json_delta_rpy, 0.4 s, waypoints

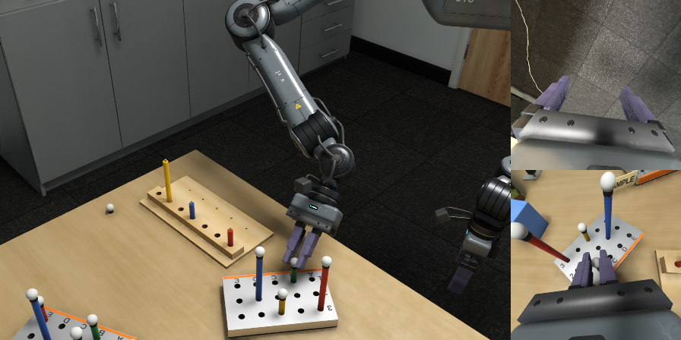R 540 -354 827, 69 -28 -67, -37 -93 0, 17. L 383 2 702, 8 -15 -99, -95 27 -12, 94. Base. Camera 1294 -296 1594, -79 -15 -59, -19 98 1

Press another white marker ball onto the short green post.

{"right": {"position": {"x": -4.8, "y": 0.6, "z": -12.4}, "rotation": {"roll": 0.0, "pitch": 0.2, "yaw": 0.0}, "grip": 0.00}, "left": {"position": {"x": -0.2, "y": 0.2, "z": 0.0}}, "base": {"forward": 0.1, "left": 0.0, "turn_left": 0.0}}
